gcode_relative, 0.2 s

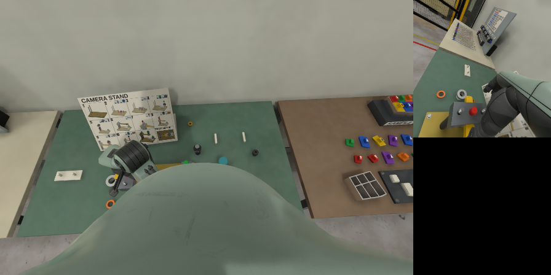R 358 301 252, 2 2 -100, 51 86 2, 80, tips 19 -13 147, 20 120 150, 8 53 90, -13 49 79. Base. Camera 96 -4 942, 49 -3 -87, -6 -100 0

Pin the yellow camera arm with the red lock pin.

G91 G1 X6.4 Y6.6 Z1.9 A0.0 B0.0 C-3.5 S70.9
M100 (thumb) -0.1 10.1 0.6
M100 (index) -0.8 -8.0 2.1
